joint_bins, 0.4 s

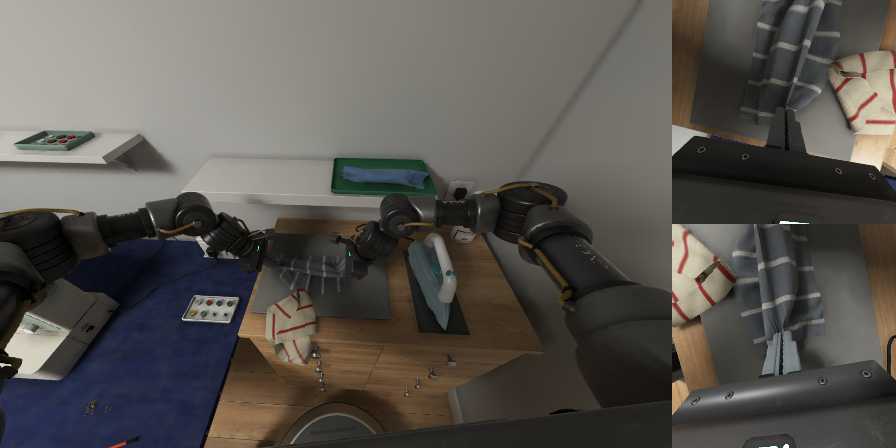R joints 78 25 -98 105 -53 -22 -102, 521 -59 935, 24 37 -90, 97 -15 20, 2. L joints 80 36 -99 96 -51 -2 -133, 553 149 936, 12 -43 -90, -97 14 -20, 2. Torso joints 826. Base. Head -5 45. Camera 131 -7 1524, 70 -6 -71, -9 -100 0

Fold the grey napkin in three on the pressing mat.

127 128 128 128 128 131 129 7 128 127 128 126 126 132 128 7 128 128 128 128 128 128
